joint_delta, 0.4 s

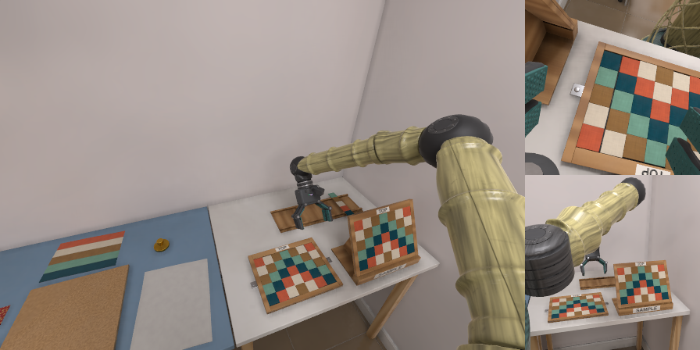R joints 107 25 42 80 -48 -93 19, 730 -230 164, -61 -19 -76, -29 96 -1, 112. Torso joints 735. Base. Camera 139 -4 802, 83 -3 -56, -4 -100 0

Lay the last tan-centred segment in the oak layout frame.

done
